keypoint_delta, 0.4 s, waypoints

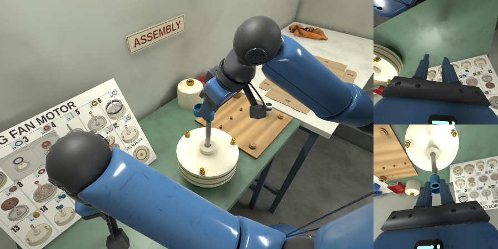R 43 361 411, -30 91 29, -70 0 -72, 24. L -150 442 192, -4 99 14, -96 0 -27, 34. Base. Camera 618, -2 71 71, 100 3 0

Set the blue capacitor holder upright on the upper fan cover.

R500516500483501483516501516 L499500500 B500500500
